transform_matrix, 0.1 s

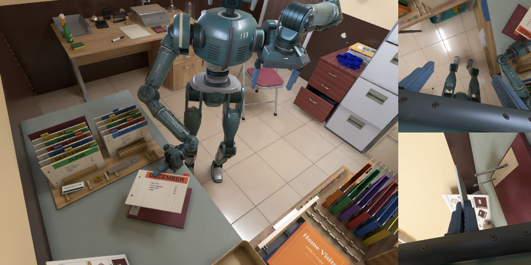R 601 -298 115, 73 -68 -9, -2 11 -99, 3. L 492 86 489, 0 0 -100, 0 -100 0, 110. Base. Camera 1089 -203 889, -68 8 -73, 4 100 8
right matrix: -0.682 -0.017 0.731 0.601 -0.728 0.110 -0.676 -0.298 -0.069 -0.994 -0.087 0.115; gripper: 0.003
left matrix: 1.000 0.001 0.000 0.492 0.001 -1.000 0.000 0.086 0.000 0.000 -1.000 0.489; gripper: 0.110
base: 0.000 0.000 0.000

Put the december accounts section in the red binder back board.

right matrix: -0.682 -0.014 0.731 0.602 -0.728 0.114 -0.676 -0.298 -0.074 -0.993 -0.088 0.110; gripper: 0.000
